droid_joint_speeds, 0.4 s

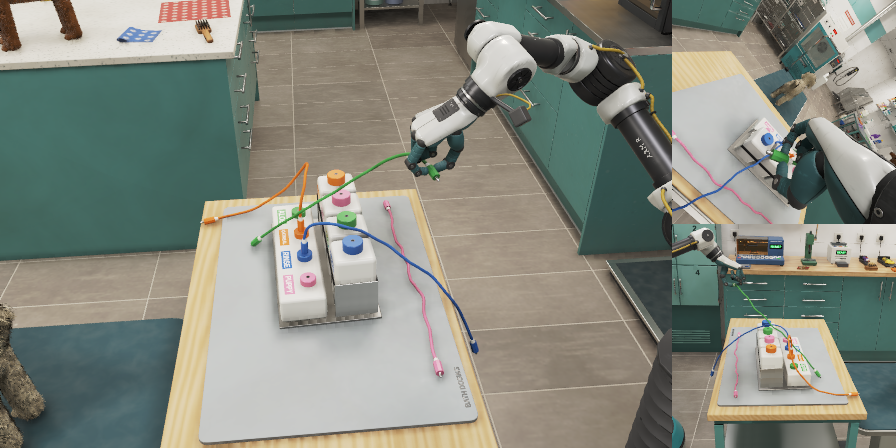R joints 28 124 88 -76 71 -166, 427 -489 1156, 1 -19 -98, 95 -32 7, 2, tips 19 34 106, 21 57 108, 7 45 62, -11 43 56, -22 42 51. Torso joints 186. Base. Camera 1108 263 1741, -45 -69 -57, -83 56 -3

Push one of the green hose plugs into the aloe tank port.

[0.03, 0.01, 0.03, 0.00, 0.01, 0.02, 1.00, 0.000, 0.000, 0.000, 0.000, 0.000, 0.000, 0.000, 0.000, 0.000, 0.000, 0.000, 0.000, 0.000, 0.000, 0.000, 0.000, -0.001, -0.002, -0.003]
